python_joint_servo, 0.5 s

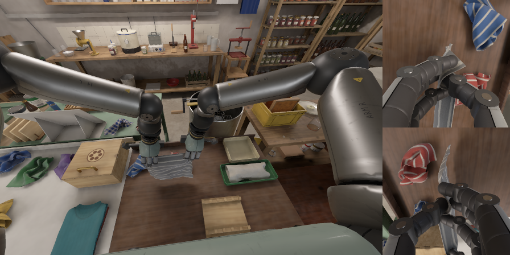R joints 107 26 -112 116 -59 8 0, 449 -35 261, 0 20 -98, -100 0 0, 0, tips 0 -6 145, 23 -1 144, 0 11 148, -23 -3 145. L joints 116 18 -123 117 -71 13 6, 444 144 262, 0 22 -97, 100 7 1, 0, tips 0 2 145, 23 4 144, 0 -13 149, -23 0 144. Torso joints 853. Base. Camera 135 -9 780, 68 -7 -73, -11 -99 0
right.servo_j([1.874, 0.450, -1.951, 2.026, -1.029, 0.139, 0.000])
right.gripper.move(0.000)
right.move_thumb(0.000, -0.006, 0.145)
right.move_index(0.023, -0.001, 0.144)
right.move_middle(0.000, 0.011, 0.148)
right.move_ring(-0.023, -0.003, 0.145)
left.servo_j([2.032, 0.315, -2.140, 2.036, -1.242, 0.231, 0.106])
left.gripper.move(0.000)
left.move_thumb(0.000, 0.002, 0.145)
left.move_index(0.023, 0.004, 0.144)
left.move_middle(0.000, -0.013, 0.149)
left.move_ring(-0.023, 0.000, 0.144)
torso.move(0.853)
base.move(0.000, 0.000, 0.000)

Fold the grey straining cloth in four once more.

right.servo_j([1.829, 0.443, -1.985, 2.062, -0.995, 0.060, 0.024])
right.move_thumb(0.000, 0.004, 0.140)
right.move_index(0.023, 0.000, 0.144)
right.move_middle(0.000, 0.000, 0.144)
right.move_ring(-0.023, -0.003, 0.144)
left.servo_j([1.981, 0.344, -2.156, 2.088, -1.199, 0.148, 0.116])
left.move_thumb(0.000, -0.009, 0.140)
left.move_middle(0.000, 0.001, 0.144)
left.move_ring(-0.023, 0.001, 0.144)
